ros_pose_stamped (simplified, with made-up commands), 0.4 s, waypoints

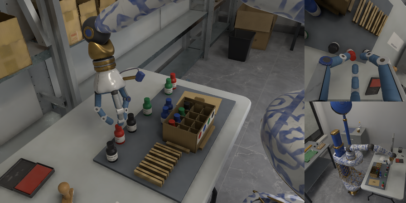R 570 225 664, -31 11 -95, -12 98 15, 28, tips 0 -22 146, 19 11 146, -19 11 147. Base. Camera 90 579 1147, 56 -59 -59, -73 -68 -3
pose: {position: {x: 0.5697, y: 0.2254, z: 0.6645}, orientation: {x: 0.071, y: -0.984, z: -0.065, w: 0.152}}
gripper: {position: 0.0284}
thumb: {thumb_x: 0.0000, thumb_y: -0.0225, thumb_z: 0.1464}
index: {index_x: 0.0190, index_y: 0.0107, index_z: 0.1459}
middle: {middle_x: -0.0194, middle_y: 0.0110, middle_z: 0.1465}
base: {forward: 0.0000, left: 0.0000, turn_left: 0.000}

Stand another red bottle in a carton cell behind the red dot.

pose: {position: {x: 0.5707, y: 0.2249, z: 0.6522}, orientation: {x: 0.072, y: -0.984, z: -0.065, w: 0.150}}
gripper: {position: 0.0285}
thumb: {thumb_x: 0.0000, thumb_y: -0.0215, thumb_z: 0.1464}
index: {index_x: 0.0193, index_y: 0.0108, index_z: 0.1461}
middle: {middle_x: -0.0190, middle_y: 0.0107, middle_z: 0.1461}
base: {forward: -0.0001, left: 0.0000, turn_left: 0.000}
